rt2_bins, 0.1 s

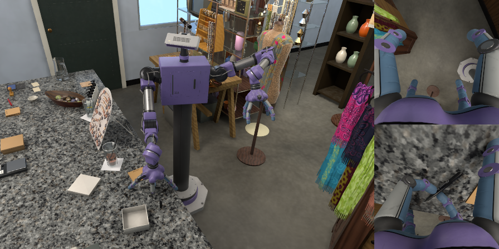R 717 -270 0, 0 -1 -100, -99 13 0, 7, tips 0 -13 162, 136 0 166, 0 13 162, -128 0 171. L 468 412 284, 38 12 -92, 53 -84 11, 187, tips 0 103 179, 103 0 179, 0 -103 179, -103 0 179. Camera 1825 -284 1209, -81 14 -57, 16 99 3

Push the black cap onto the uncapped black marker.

0 128 128 133 128 128 128 255 128 128 128 128 128 128 128 128 128 131 128 129 134 127 127 116 128 130 33 128 125 128 125 128 128 128 131 128 131 128 128
